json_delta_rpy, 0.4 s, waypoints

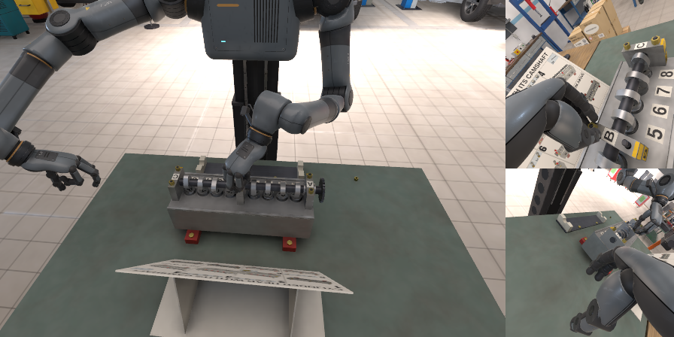R 473 -461 185, 1 0 -100, -34 94 0, 72, tips 17 2 124, 28 91 125, 6 91 125, -13 40 67. L 448 -4 195, 0 -1 -100, -78 63 0, 10, tips 17 -32 124, 24 -58 124, 6 -58 125, -13 -40 66. Base. Camera 912 87 704, -72 -8 -69, -9 100 -2

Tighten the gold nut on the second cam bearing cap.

{"right": {"position": {"x": 1.1, "y": 0.6, "z": -0.2}, "rotation": {"roll": 0.0, "pitch": 0.1, "yaw": 0.0}, "thumb": {"thumb_x": 0.1, "thumb_y": 0.3, "thumb_z": 0.0}, "index": {"index_x": 0.4, "index_y": -0.1, "index_z": -0.1}, "middle": {"middle_x": 0.0, "middle_y": -0.4, "middle_z": -0.1}, "ring": {"ring_x": -0.2, "ring_y": 0.0, "ring_z": -0.5}}, "left": {"position": {"x": 1.0, "y": 1.1, "z": -1.1}, "rotation": {"roll": 0.3, "pitch": 0.0, "yaw": -1.8}, "grip": 0.00, "thumb": {"thumb_x": 0.0, "thumb_y": -7.1, "thumb_z": -1.6}, "index": {"index_x": 0.0, "index_y": 1.0, "index_z": -0.7}, "middle": {"middle_x": 0.0, "middle_y": 2.1, "middle_z": -1.8}, "ring": {"ring_x": 0.0, "ring_y": -0.1, "ring_z": -4.7}}}
